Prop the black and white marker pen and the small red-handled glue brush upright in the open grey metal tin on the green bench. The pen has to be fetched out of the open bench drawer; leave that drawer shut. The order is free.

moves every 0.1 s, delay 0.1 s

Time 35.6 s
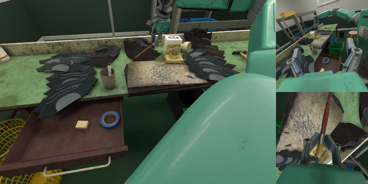C545 R519565414489597524447474581018e594508353 L398520287582507557558500418116e384483183

R470479481513491487500
R468482480512492487500
R467483480512492487500
R466485479513491487500
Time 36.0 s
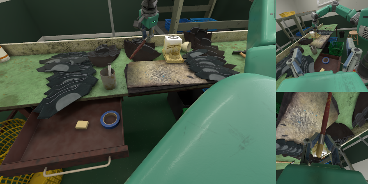C545 R507558408502592538434472570018e581493351 L399520287582507557558500418116e384483183

R466486479513491487500
R467486479512491487500
R467487479512492487500
R466487479513492488500
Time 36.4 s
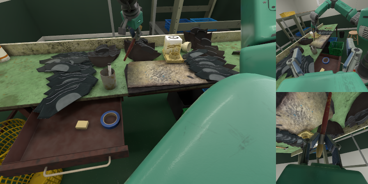C545 R494553400512582555421475556018e563482348 L399520288582507557558500418116e384483183

R465488479513491487500
R465489479512491487500
R465491478512492487500
R465493478513492487500
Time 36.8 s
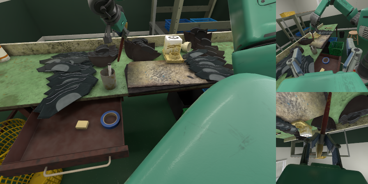C545 R479549392519568571411481541018e543475341 L399520288582507557558500418116e384483183

R465496478512492488500
R467502480509494491500
R473507483505496495500
R485507490
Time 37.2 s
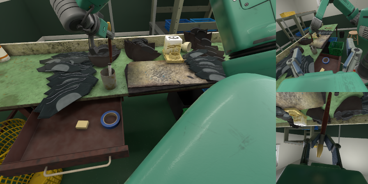C545 R465549383521553582405490530018e524475334 L399521288582507558558500418116e385483184

hold
hold
hold
hold
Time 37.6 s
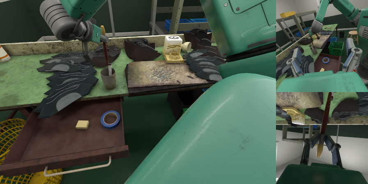C545 R462551382520552583405491529018e523475334 L399520288582507557558500418116e385483183

hold
hold
R502499501
hold
hold
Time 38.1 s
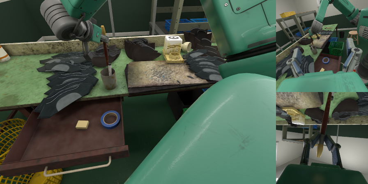C545 R462551382520552583405491529018e523475334 L399520288582507558558500418116e385483183

hold
R502507500500501500500
R502517500
R501527500
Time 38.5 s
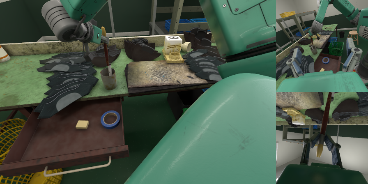C545 R463556382521552583405491530018e521477335 L399521288581507558558500418116e385483183

R501533499
R501535499
R501535499
R501535500
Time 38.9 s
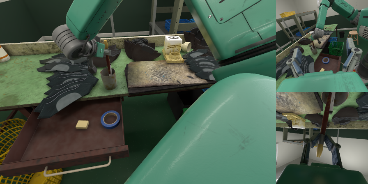C545 R463569382521552583405491530018e515484337 L399521288581507558558500418116e385483183

R501535500
R501533500
R501529499
R502523499
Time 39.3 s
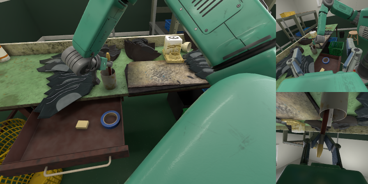C545 R463583382521552583405491530018e509492340 L399521288581507558558500418116e385483183

R502517499
R501511500
R501507500
hold
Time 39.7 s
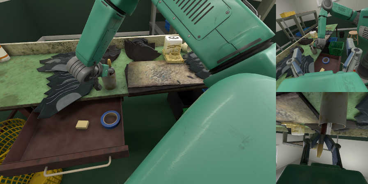C545 R463589382521552583405491530018e506496341 L399520288582507558558500418116e385483183

hold
R501500499499500500500
hold
R501500500499500500528
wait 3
